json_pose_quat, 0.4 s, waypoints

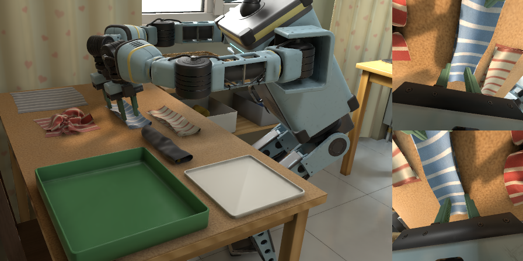R 608 -35 31, -18 -6 -98, 93 33 -19, 32. L 562 84 32, -18 -4 -98, -92 -33 19, 32. Base. Camera 614 1300 506, -20 -89 -40, -98 20 5
{"right": {"position": [0.608, -0.035, 0.031], "rotation": [0.058, -0.575, -0.812, 0.077], "gripper": 0.032}, "left": {"position": [0.562, 0.084, 0.032], "rotation": [0.071, 0.814, -0.573, -0.062], "gripper": 0.032}, "base": [0.000, 0.000, 0.000]}

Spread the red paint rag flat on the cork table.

{"right": {"position": [0.614, -0.033, 0.033], "rotation": [0.041, -0.576, -0.815, 0.048], "gripper": 0.049}, "left": {"position": [0.568, 0.086, 0.035], "rotation": [0.041, 0.817, -0.574, -0.040], "gripper": 0.050}}
